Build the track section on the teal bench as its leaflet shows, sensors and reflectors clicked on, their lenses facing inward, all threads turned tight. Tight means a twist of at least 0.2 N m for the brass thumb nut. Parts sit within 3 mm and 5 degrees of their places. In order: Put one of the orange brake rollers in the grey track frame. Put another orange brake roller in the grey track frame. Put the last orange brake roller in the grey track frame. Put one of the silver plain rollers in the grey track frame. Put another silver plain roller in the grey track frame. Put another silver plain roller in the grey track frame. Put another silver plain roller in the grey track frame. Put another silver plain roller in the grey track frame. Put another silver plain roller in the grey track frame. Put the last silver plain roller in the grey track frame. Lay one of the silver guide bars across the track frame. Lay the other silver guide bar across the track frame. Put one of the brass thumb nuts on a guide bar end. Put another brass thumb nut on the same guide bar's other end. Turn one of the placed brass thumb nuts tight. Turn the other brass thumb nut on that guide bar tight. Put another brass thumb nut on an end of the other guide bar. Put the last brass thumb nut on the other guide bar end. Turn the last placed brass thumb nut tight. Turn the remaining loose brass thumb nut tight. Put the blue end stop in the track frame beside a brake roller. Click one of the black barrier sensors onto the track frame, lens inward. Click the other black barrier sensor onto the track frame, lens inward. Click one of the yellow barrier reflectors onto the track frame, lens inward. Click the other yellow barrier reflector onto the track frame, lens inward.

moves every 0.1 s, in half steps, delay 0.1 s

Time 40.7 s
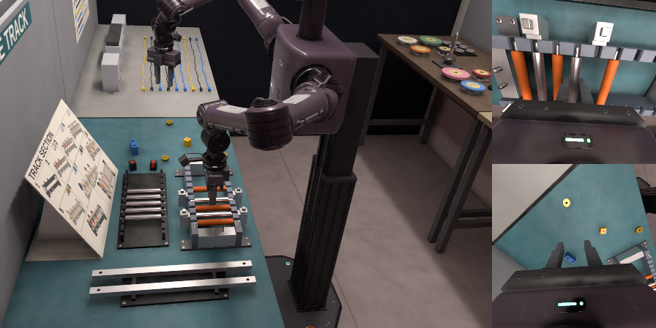C532 R438674652500600500594500465040e497587695 L490715532500600500483500599017e520615472

hold
hold
L502500499
hold
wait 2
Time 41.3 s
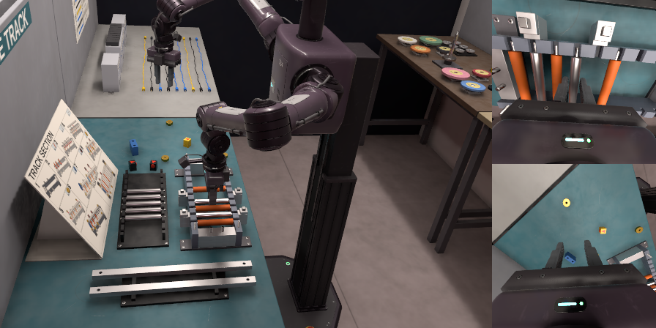C532 R438674652500600500594500465040e497587695 L490715532500600500483500599022e520615472

L503482500
L499464498
L479448491
L455442485
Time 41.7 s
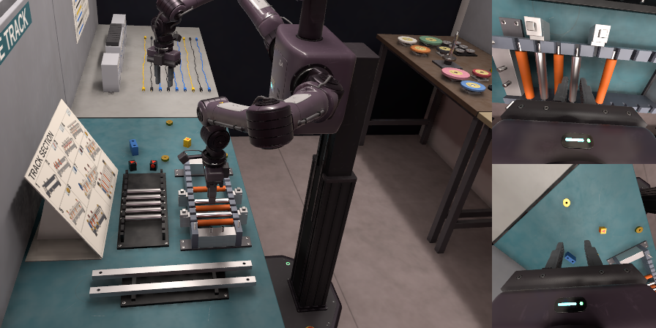C532 R438674652500600500594500465040e497587695 L489710531500600500483500599022e521613472

L429464476e488476511
L409494469e471488521
L400508465e461498525
L401508467e458500530
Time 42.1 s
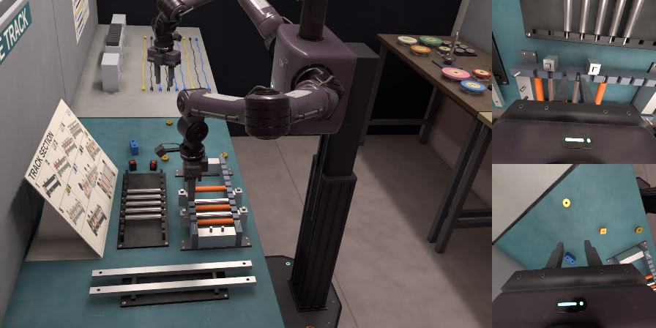C532 R438674652500600500594500465040e497587695 L469705525500600500483500599022e517609475

L404508468e455502534
L405510466e453506538
L415514469e453508541
L431522475
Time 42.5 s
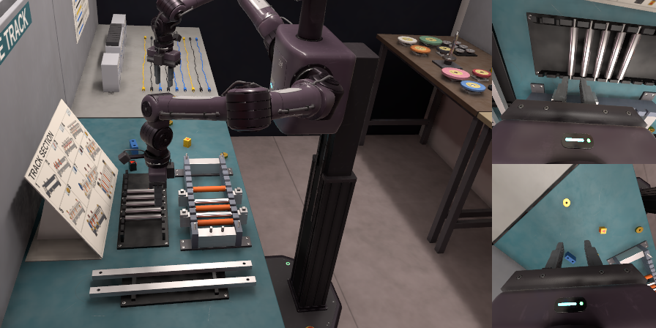C532 R438674652500600500594500465040e497587695 L450707518500600500483500599022e510610481

L460528484
L485528493
L499518498
L504508499
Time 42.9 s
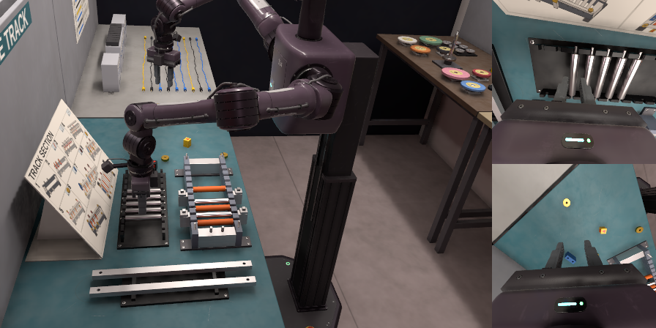C532 R438674652500600500594500465040e497587695 L442713516500600500483500599022e504613486

hold
hold
hold
L502516499
L502534499
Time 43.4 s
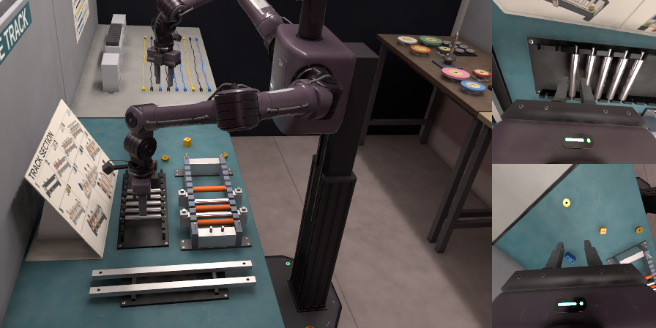C532 R438674652500600500594500465040e497587695 L442714516500600500483500599022e504614487

L503534500
L503524500502500499478
L503514500
hold
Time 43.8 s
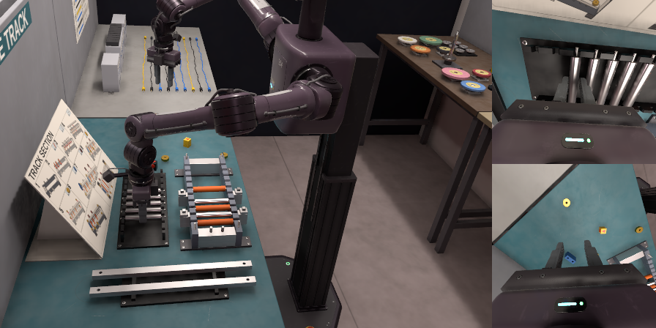C532 R438674652500600500594500465040e497587695 L442721516501600500483500599022e502617487

L502500499
hold
hold
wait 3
L503486500
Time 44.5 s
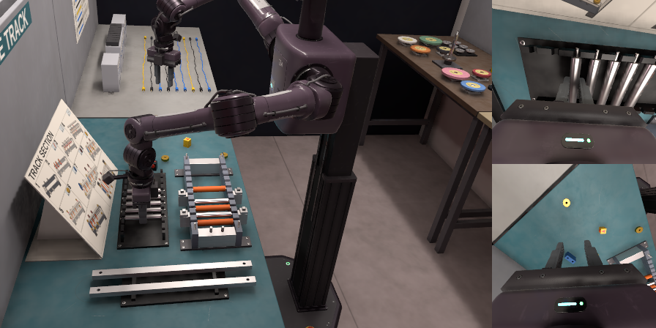C532 R438674652500600500594500465040e497587695 L442721516501600501483500599017e502617488

L506468501
L516442506
L533428516
L556436527
